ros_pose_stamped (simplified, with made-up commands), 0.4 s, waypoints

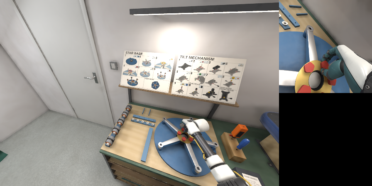R 468 -479 108, 0 1 -100, 98 -21 0, 18, tips 12 30 124, 25 62 125, 9 65 126, -10 41 62, -21 40 55. Base. Head -13 35. Camera 77 -25 817, 80 -18 -58, -22 -98 0
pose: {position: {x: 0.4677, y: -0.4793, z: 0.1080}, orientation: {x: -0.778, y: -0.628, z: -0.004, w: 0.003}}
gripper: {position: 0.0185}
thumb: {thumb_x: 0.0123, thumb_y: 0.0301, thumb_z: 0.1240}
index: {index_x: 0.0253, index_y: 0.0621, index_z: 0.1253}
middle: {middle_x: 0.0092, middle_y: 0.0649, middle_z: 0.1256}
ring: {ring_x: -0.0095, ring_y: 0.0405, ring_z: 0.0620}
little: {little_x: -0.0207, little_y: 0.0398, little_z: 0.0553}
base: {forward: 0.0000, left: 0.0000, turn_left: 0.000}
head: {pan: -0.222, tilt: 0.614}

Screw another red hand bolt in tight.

pose: {position: {x: 0.4684, y: -0.4799, z: 0.1076}, orientation: {x: -0.944, y: -0.330, z: -0.001, w: 0.005}}
gripper: {position: 0.0004}
thumb: {thumb_x: 0.0231, thumb_y: 0.0704, thumb_z: 0.1033}
index: {index_x: 0.0207, index_y: 0.0419, index_z: 0.1169}
middle: {middle_x: 0.0047, middle_y: 0.0410, middle_z: 0.1135}
ring: {ring_x: -0.0104, ring_y: 0.0404, ring_z: 0.0577}
little: {little_x: -0.0210, little_y: 0.0406, little_z: 0.0523}
